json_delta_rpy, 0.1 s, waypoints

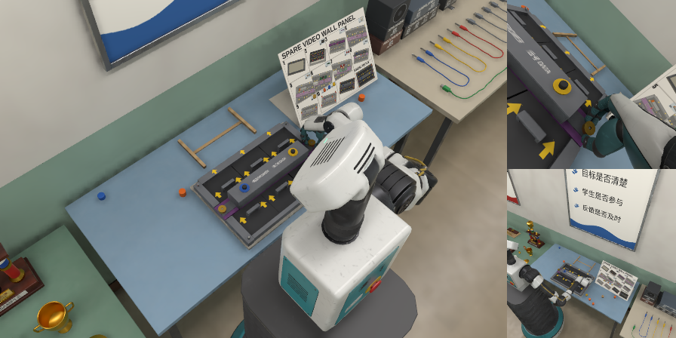R 433 -454 54, 0 0 -100, 97 25 0, 22, tips 15 27 124, 24 63 125, 6 65 126, -10 40 66, -21 39 60. Base. Camera -202 369 1367, 43 -37 -82, -66 -75 -1

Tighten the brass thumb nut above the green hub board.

{"arm": {"position": {"x": -0.3, "y": 0.0, "z": 0.1}, "rotation": {"roll": 0.1, "pitch": 0.0, "yaw": -12.0}, "grip": 0.05, "thumb": {"thumb_x": 1.4, "thumb_y": 16.3, "thumb_z": -4.2}, "index": {"index_x": -1.5, "index_y": -8.5, "index_z": -2.1}, "middle": {"middle_x": -0.5, "middle_y": -6.4, "middle_z": -2.9}, "ring": {"ring_x": 0.0, "ring_y": 0.0, "ring_z": -2.0}, "little": {"little_x": 0.5, "little_y": 0.0, "little_z": -2.0}}, "base": {"forward": 0.1, "left": 0.0, "turn_left": 0.0}}
